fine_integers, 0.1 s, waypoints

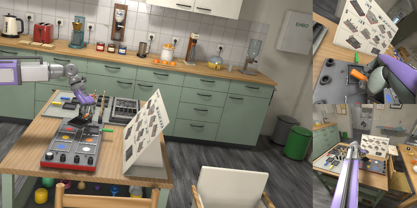R 709 -42 968, -1 -1 -100, 68 -74 0, 10, tips 14 34 121, 25 58 122, 6 61 121, -8 29 64, -17 31 57. Base. Camera 496 -1395 1580, 36 87 -34, 93 -33 17
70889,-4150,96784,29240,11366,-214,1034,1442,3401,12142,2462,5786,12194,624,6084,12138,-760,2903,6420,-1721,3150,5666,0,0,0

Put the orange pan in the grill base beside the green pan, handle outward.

72244,-5646,96054,29983,8899,-352,0,2140,6001,10942,2059,4433,11741,549,4998,11640,-860,2904,6220,-1681,3159,5724,-1,-43,0
